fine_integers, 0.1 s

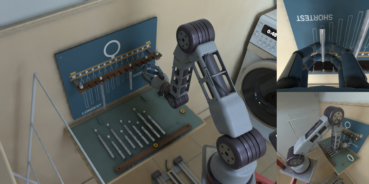R 673 -475 247, 71 -70 2, 70 71 0, 8, tips 19 -12 146, 18 12 146, -18 12 146, -18 -12 146. Base. Camera 505 582 1165, 14 -69 -71, -98 -19 -1
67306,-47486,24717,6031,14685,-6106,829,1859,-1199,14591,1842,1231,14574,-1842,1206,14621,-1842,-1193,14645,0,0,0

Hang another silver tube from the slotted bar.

67306,-47486,24316,6033,14691,-6112,0,1860,-753,14425,1842,503,14292,-1842,284,14260,-1842,-196,14247,-1,5,-3
